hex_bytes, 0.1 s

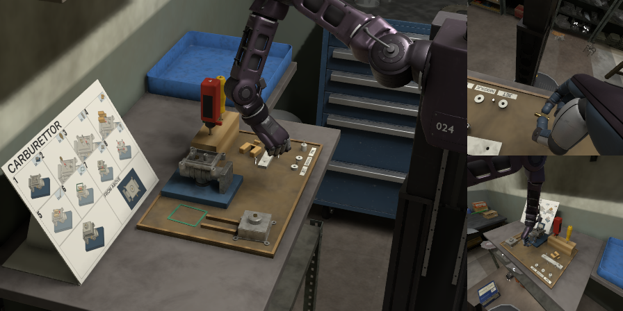R 115 998 1643, 1 91 40, 82 22 -53, 0, tips 15 29 90, 15 47 92, 6 37 57, -8 35 51, -18 34 46. Base. Camera 2002, 1 53 85, 100 -1 0

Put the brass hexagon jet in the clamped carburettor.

7D37A879081D7908C6FFF800800800800800800800800800800800800800800800800800800
